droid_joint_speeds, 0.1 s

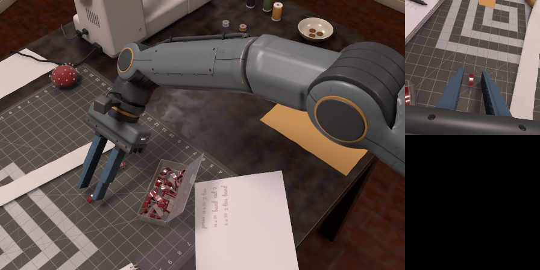R joints -49 70 49 45 69 71, 402 726 936, -50 44 -75, 67 75 -1, 35. Torso joints 718. Camera -87 519 1682, 64 -2 -77, -3 -100 0

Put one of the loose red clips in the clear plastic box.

[-0.01, 0.08, -0.06, 0.01, -0.02, 0.00, 0.73, 0.000]
